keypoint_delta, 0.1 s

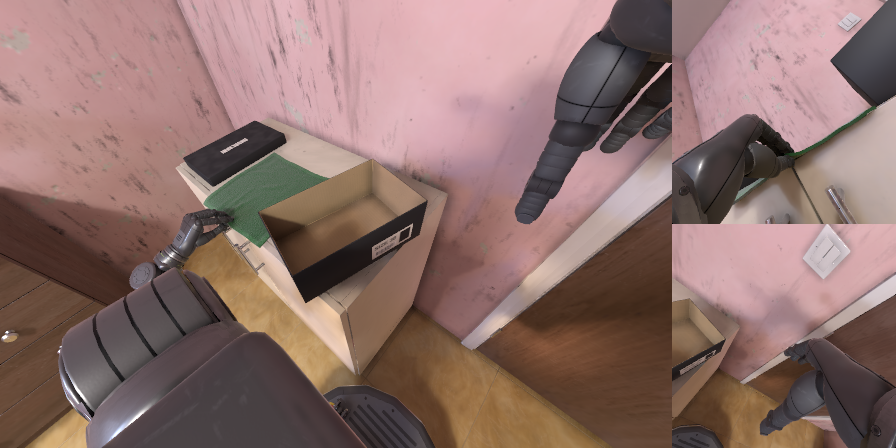R 167 141 166, 0 100 0, 68 0 73, 96, tips 15 -12 123, 21 106 124, 4 106 125, -13 107 122, -28 104 102. L -356 476 446, 61 38 70, -25 93 -28, 0, tips 16 -41 125, 22 -54 127, 6 -50 126, -12 -47 122, -27 -49 109. Camera 484, -8 76 65, 99 11 0

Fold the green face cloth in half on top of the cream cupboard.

R500500500500500500500500500 L504483505498509496499510497t505456474i496526487m499513493r500500500l499500500
